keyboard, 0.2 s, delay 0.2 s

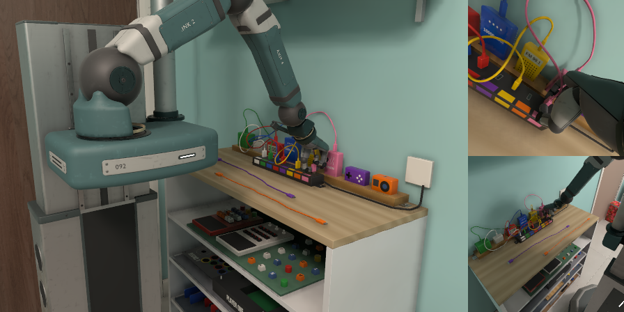R 244 343 1182, -2 99 13, 86 -5 51, 4, tips 18 33 106, 18 60 108, 7 45 63. Base. Camera 376, 0 24 97, 100 -1 0

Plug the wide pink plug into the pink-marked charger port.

> d1 s1 k1 q1 x4
